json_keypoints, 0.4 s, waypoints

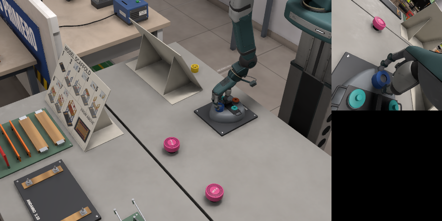R 437 -99 83, 0 0 -100, 96 -29 0, 11, tips 0 27 124, 32 63 125, 6 45 70. Base. Camera 1435 915 1269, -43 -62 -66, -82 57 0
{"arm": {"points": [437.6, -99.4, 202.5, 422.4, -94.3, 82.5, 452.5, -103.6, 82.5], "thumb": [0.1, 27.5, 124.2], "index": [31.9, 63.2, 125.1], "middle": [6.3, 44.7, 69.6]}, "base": [0.0, 0.0, 0.000]}

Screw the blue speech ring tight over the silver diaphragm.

{"arm": {"points": [437.6, -99.2, 202.3, 427.9, -95.9, 82.4, 447.0, -101.8, 82.3], "thumb": [13.3, 38.1, 122.4], "index": [24.0, 50.8, 120.3], "middle": [6.3, 44.7, 68.9]}}
